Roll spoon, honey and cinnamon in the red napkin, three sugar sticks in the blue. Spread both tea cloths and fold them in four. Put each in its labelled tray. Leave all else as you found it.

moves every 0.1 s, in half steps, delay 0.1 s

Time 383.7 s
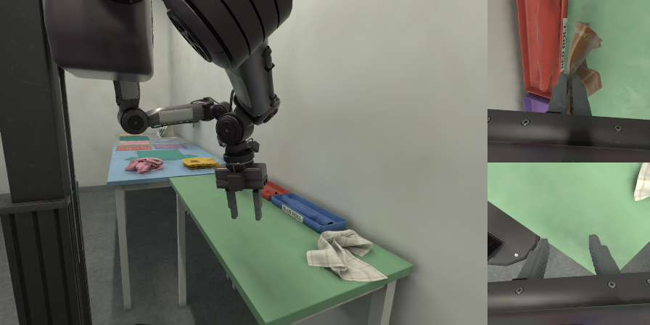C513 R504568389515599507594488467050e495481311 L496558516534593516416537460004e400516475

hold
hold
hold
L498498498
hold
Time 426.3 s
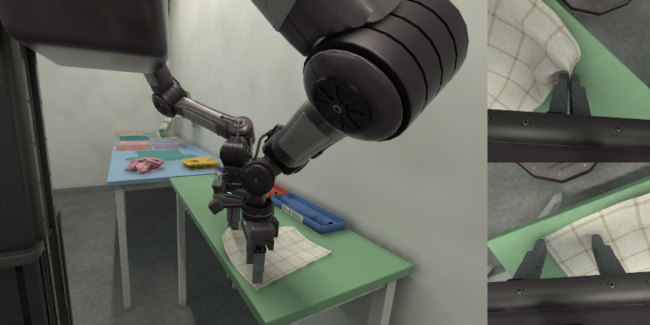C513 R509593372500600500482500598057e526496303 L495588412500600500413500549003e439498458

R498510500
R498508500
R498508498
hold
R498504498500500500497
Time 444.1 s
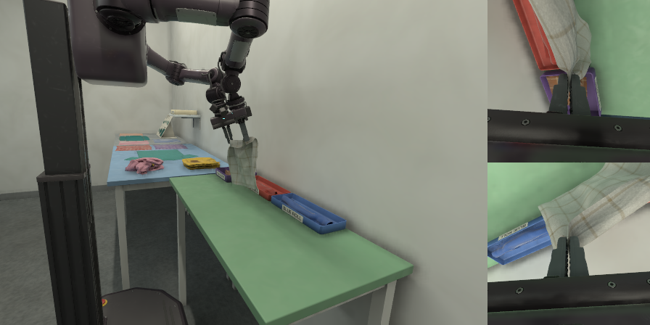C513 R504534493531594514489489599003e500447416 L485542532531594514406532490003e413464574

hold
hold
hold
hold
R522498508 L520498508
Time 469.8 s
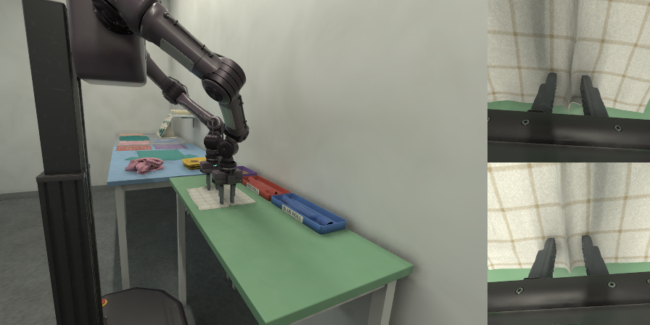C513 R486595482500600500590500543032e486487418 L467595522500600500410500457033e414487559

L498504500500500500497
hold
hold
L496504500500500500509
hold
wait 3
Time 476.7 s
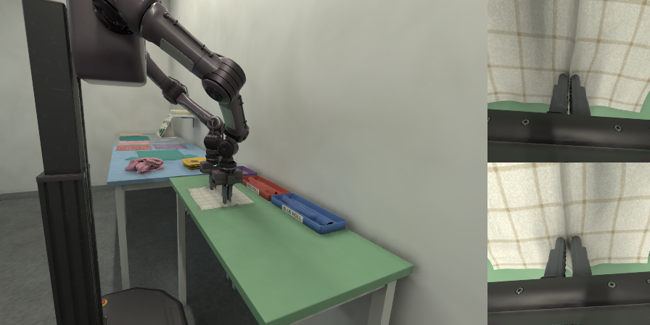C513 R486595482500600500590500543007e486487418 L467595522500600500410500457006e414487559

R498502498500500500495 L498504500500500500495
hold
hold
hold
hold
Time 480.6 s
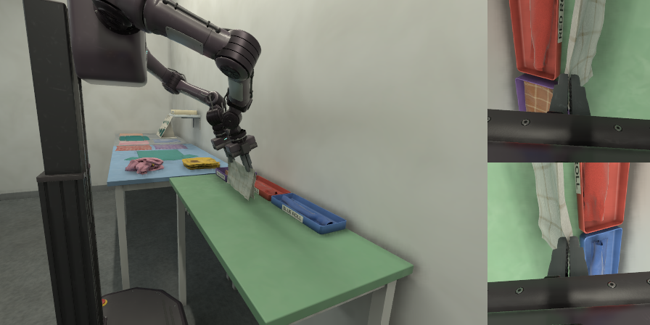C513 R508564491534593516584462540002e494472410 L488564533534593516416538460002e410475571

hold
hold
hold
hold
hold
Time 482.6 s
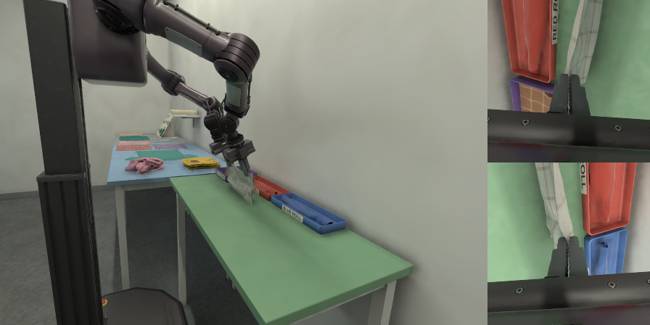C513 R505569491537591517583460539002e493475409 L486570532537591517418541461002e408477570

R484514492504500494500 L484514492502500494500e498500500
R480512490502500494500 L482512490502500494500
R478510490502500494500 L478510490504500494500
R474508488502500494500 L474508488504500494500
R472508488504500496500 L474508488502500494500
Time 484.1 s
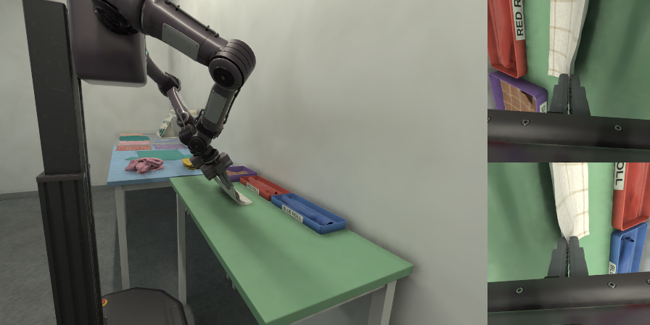C513 R488580482550583523575445536002e491479408 L468580523550583524425555464002e405479571

R478514490504500494500 L480516490502500494500
R480514490502500494500 L480514488502500494500
R480514490502498494500 L480514488502500494500
R480514490502500494500 L480514490504500494500
R480514490502500496500 L482514492504500494500
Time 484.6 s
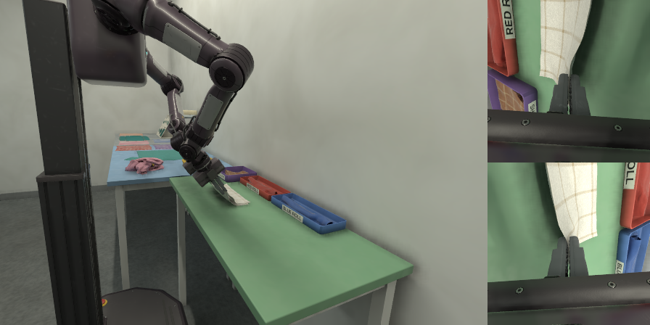C513 R483584480555580526572440534002e491480413 L463585521554580526428560465002e410480568

R482514490502500496500 L482514492502500494500
R482514492504500494500 L482512490502500494500
R482514490504500494500 L482512490502500496500
R482512490502500494500 L482512492504500496500
R484512492502500494500 L482512492504500494500
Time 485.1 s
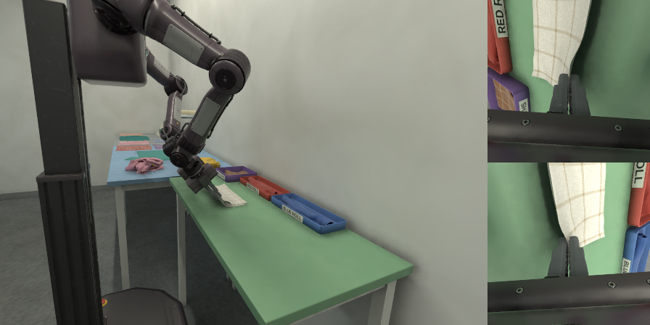C513 R478589477558576528569435533002e489482419 L459589519558577528431564467002e416482563

R484512492502500496500 L484512492502500494500
hold
hold
L498498498
hold
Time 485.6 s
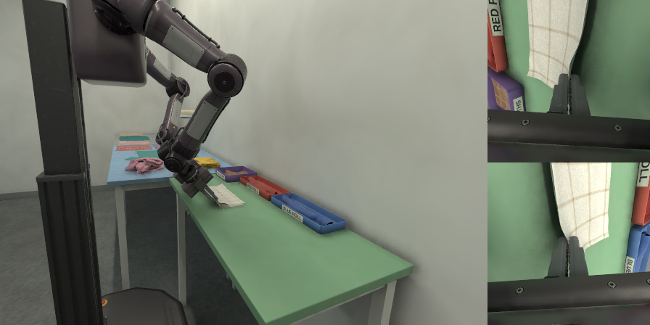C513 R476591476560575528568434532002e488483421 L456591517560574529433567468002e418483560

R498500498
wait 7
R498500498500500498510 L498500500500500500510
R498500498500500498507 L498502500500500500507
R498500500 L498502498
R498500500500500500512 L498502498500500498512
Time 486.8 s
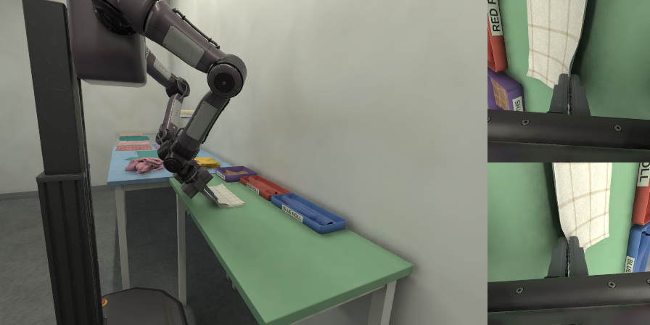C513 R475591476561574528567433532002e488483421 L456591518560575529433567468002e418483560

R498502498
R498502498 L498500498
hold
R496500498 L494502498
R488502494 L488502494
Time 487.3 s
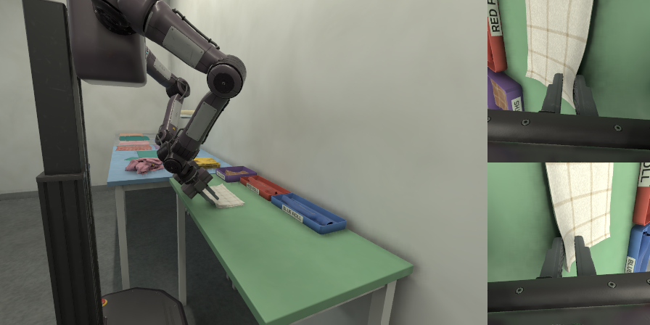C513 R475591476561574528567433532014e487483422 L456592517561574529433567468014e419484559

R480500490 L480500490
R476498488 L476498488e492510498
R478500488 L478498488e480516502
R478500488 L476500490e478518502
R478500490 L478500490e480518498
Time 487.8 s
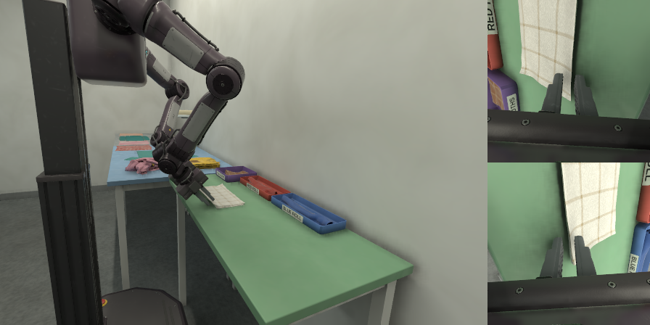C513 R470592474561574528567433532014e486485423 L451592515561574528433567468014e416487558

R478500490 L478500490e480520498
R478500490 L480500490e482518498
R486498492 L486498494e488510500
R496498496
hold
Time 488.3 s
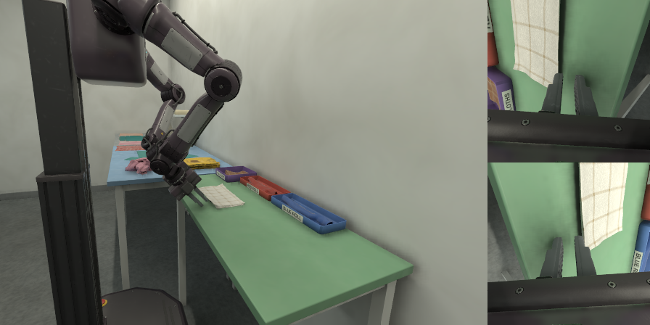C513 R465592472561574528567433532014e485486424 L446592513561574529433567468014e413491557

hold
R498484492502504506505 L496484496492492504505
R496468484502508512510 L492466494484486508510e446492544
R496464482502510514500 L494460492482482508500
R496466482502510514516 L496464492482482508516
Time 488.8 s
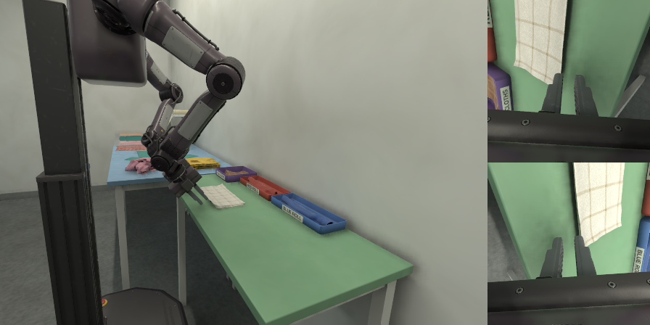C513 R465588469557578526572437529015e488483416 L445588512555579527433561458021e404489564

R498470482502510514500 L498472490482482506500
R502474482502510514500 L500478490482482506504
R504480482502510512500 L502484490482478508500
R502484480502510512504 L504490492484476508504
R504486480500512512500 L508494494486474506500
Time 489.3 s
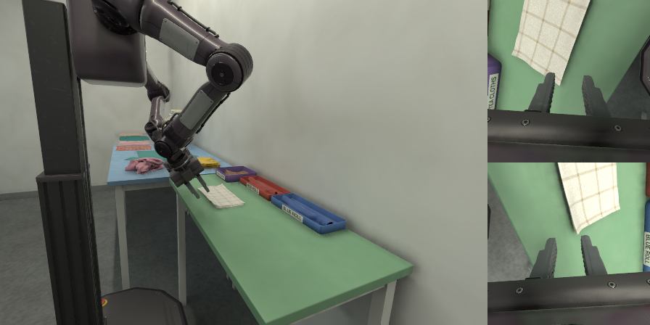C513 R466580465549584523582447520034e490480400 L446581510544587522440547436038e387491568

R506486478500512510500 L512494492486472506504
R506488476502512510500 L516494490484472508500
R506488478502512512504 L522494492484474508504
R506490476500510512500 L524494494486474506500
R508490474500510510500 L526494494486472506504
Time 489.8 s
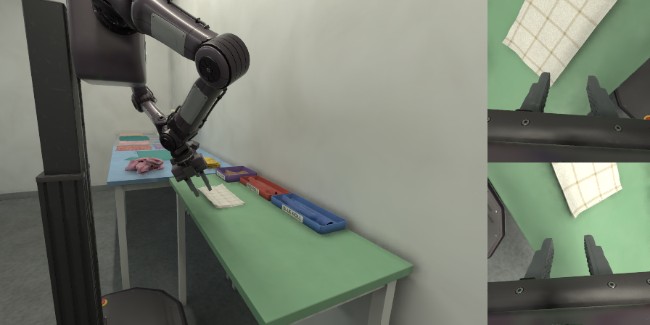C513 R468577459541589518590457510038e485480384 L450580508532593519456533416046e372502557

R508490476502512512500e484494458 L528494492484472506500
R508490476502512512505e482492460 L528496492484472508504
R508490474500512510500 L528496494486472508500
R506490474500512510500 L526496494486472506504
R506490474502512512500 L524498492486472506500
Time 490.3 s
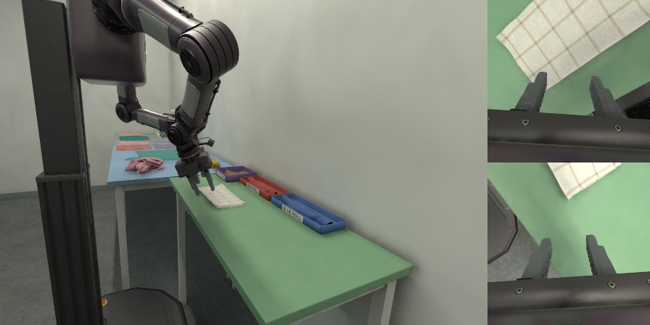C513 R470574452533593514594467500043e481478373 L458579505521597513479517404058e366513536

R508488476500512512507 L522498492486474508500
R508488476500510510500 L522500494490474508500
R508488476500510508505 L520502494492472506500
R508488476498510508500 L520502494494472506500
R508488478498510508505 L518504494496474506503
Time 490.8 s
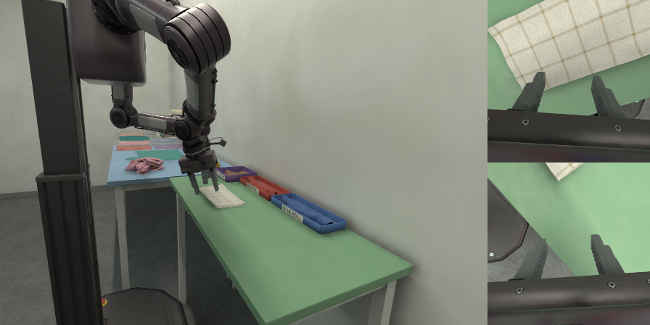C513 R473571445525596512597476489055e478474366 L464580503512599506504506400058e371517521

R508488478500512506500 L518506494496474506500
R510488476500512506505 L518508494494472506505
R510488476498510508500 L518508494494472506500
R510488476498510508505 L520510494494474506500
R510488476500510506500 L520512494494474506500
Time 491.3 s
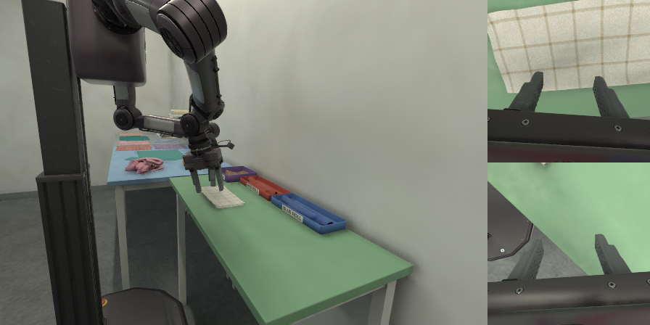C513 R476568438519598509596483480070e477470362 L470582501504600503530502405063e380518514

R510490478500510506500 L516510494494476506500
R506492488 L508504498496484504500
L500502500
hold
hold
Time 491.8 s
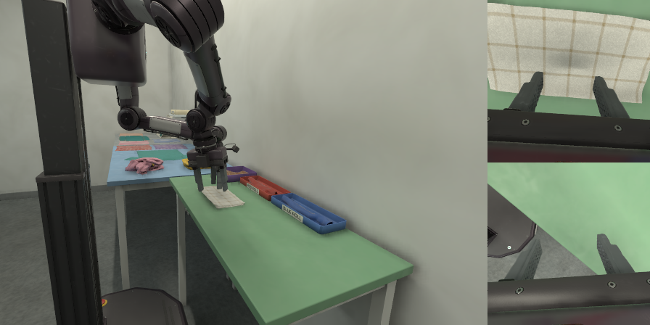C513 R478567434516598508596487474070e476467359 L473584500499600500543500410063e384518511

hold
hold
R496500500 L498498502
R496500502
hold
hold
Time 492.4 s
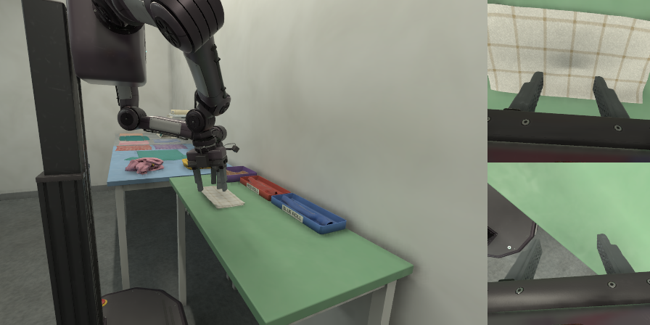C513 R478567435516598508596487474070e476468360 L473584501500600500543500410063e384518511

hold
L500514504
L504530506
L508536506
L506534506
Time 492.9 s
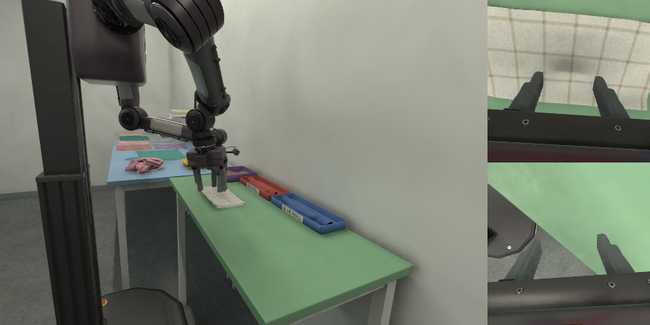C513 R478567435516598508596486474070e476468360 L474590502500600500543500410063e386517511

L502524504
L500512502
L498508500
L498508500
L498506500
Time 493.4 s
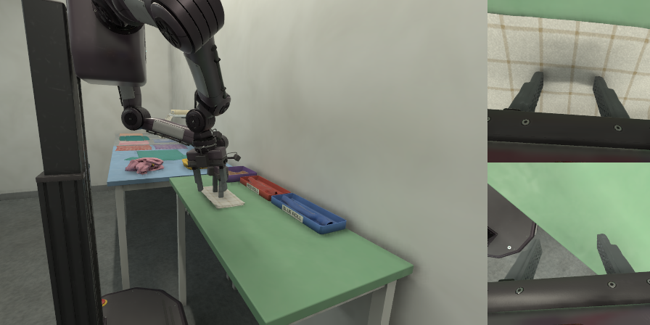C513 R478567435516598508596486474070e476468360 L475595502500600500543500410063e388517512

L498506500
L498504500
hold
hold
L498502502500500500494
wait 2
L496502500
hold
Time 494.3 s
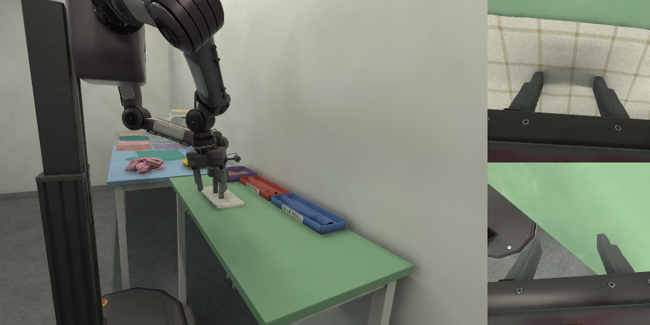C513 R478567435516598508596486474070e476468360 L475595502500600500543500410063e388517512

hold
hold
hold
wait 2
L496502500500500500494
hold
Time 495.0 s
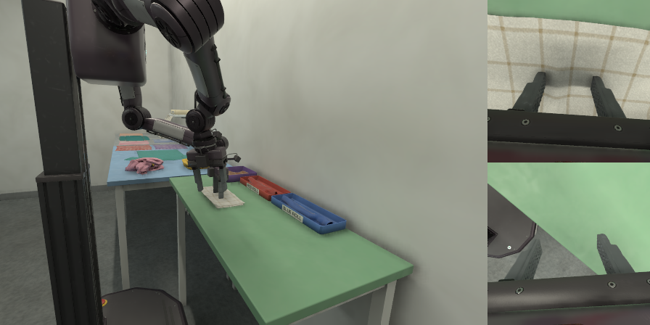C513 R478567435516598508596486474070e476468360 L475595502500600500543500410052e388517512

L496502502
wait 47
L496502500500500500493
hold
hold
L496502502500500500504
L496502502500500500505
hold
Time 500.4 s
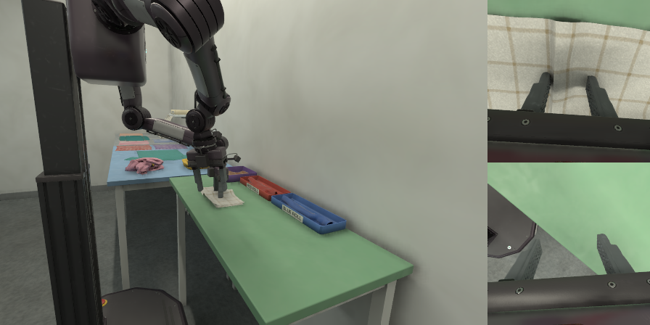C513 R478567435516598508596486474070e476468360 L475595502500600500543500410045e388517512

L496502502500500500494
hold
hold
L496502500
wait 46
L496502500500500500493
hold
hold
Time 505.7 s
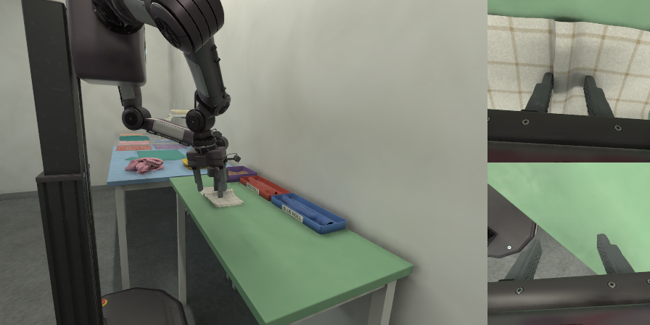C513 R478567435516598508596486474070e476468360 L475595502500600500543500410039e388517512

L496502502500502500504
L496502502500502500508
L496502502500500500500
L496502500500500500494
hold
L496502502500500500493
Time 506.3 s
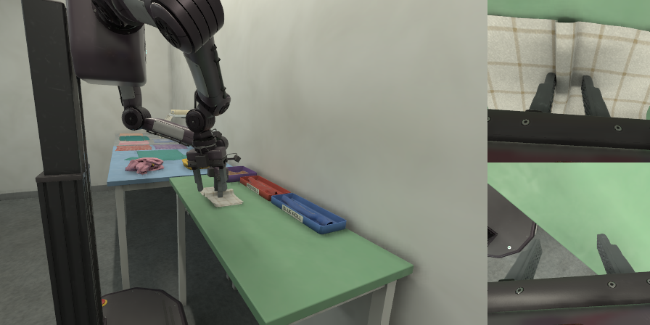C513 R478567435516598508596486474070e476468360 L475595502500600500543500410032e388517512

hold
L496502502500500500493
hold
L496502500500500500493
hold
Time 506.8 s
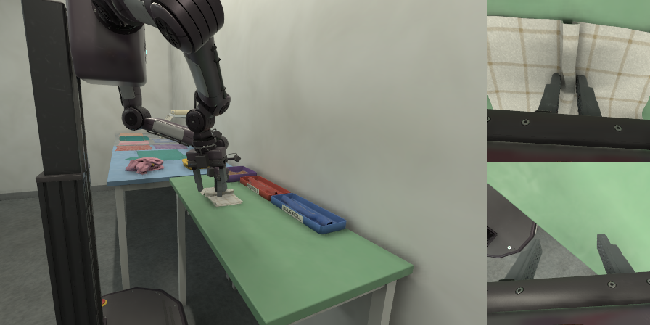C513 R478567435516598508596486474070e476468360 L475595502500600500543500410014e388517512

hold
L496502500500500500494
hold
L496502500500500500494
L496502500500500500494
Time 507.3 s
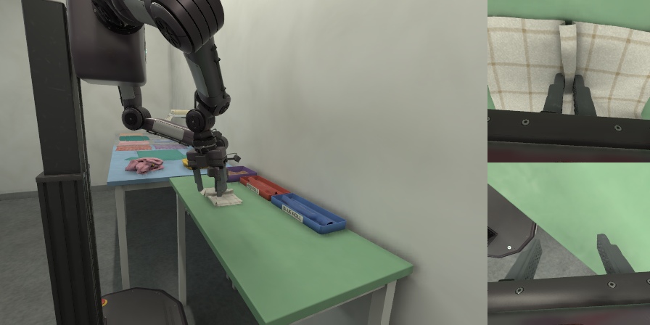C513 R478567435516598508596486474070e476468360 L475595502501600500543500410011e388517512

L496502500500500502495
L496502500498500502495
L496504500498500500495
hold
hold
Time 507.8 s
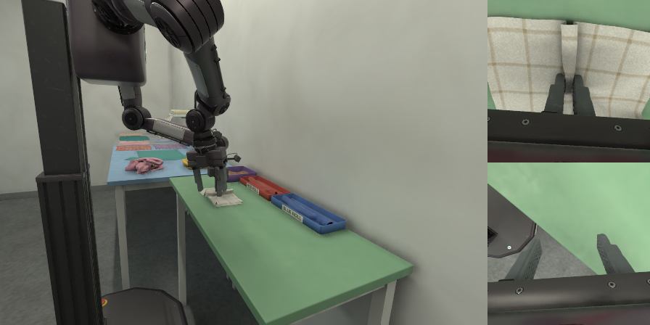C513 R478567435516598508596486474070e476468360 L475595502500600500543500410010e388517512

hold
hold
L496500500
hold
L496498500
L496496500
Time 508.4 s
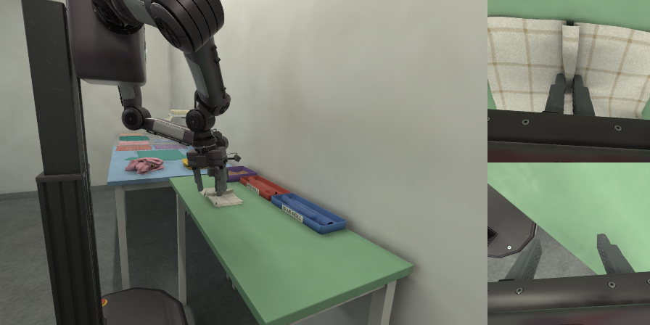C513 R478567435516598508596487474070e476468360 L475595502500600500543500410006e388517512

hold
L496496500
L496494500
L498494502
hold
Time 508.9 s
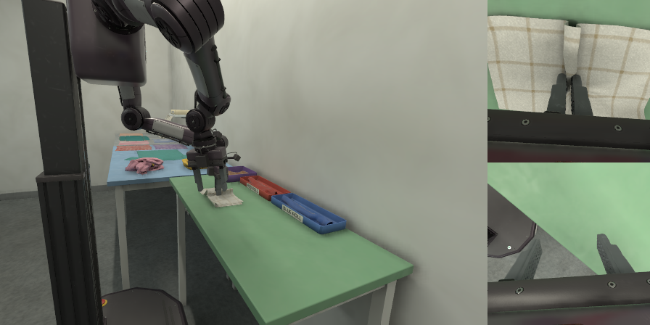C513 R478567435516598508596486474070e476468360 L475594502500600500543500410006e387517511

hold
L498498500
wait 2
Le508500514
Le512500524
Le514498522
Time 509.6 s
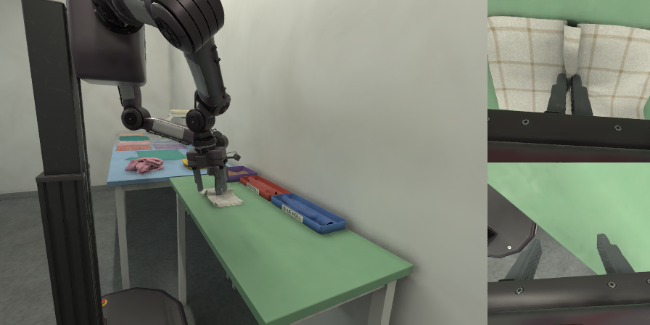C513 R478567435516598508596487474070e476468360 L475594502500600500543500410006e388517514

Le518496520
Le520494522
Le522494524
Le526492526
L498498502500500500500e528490526
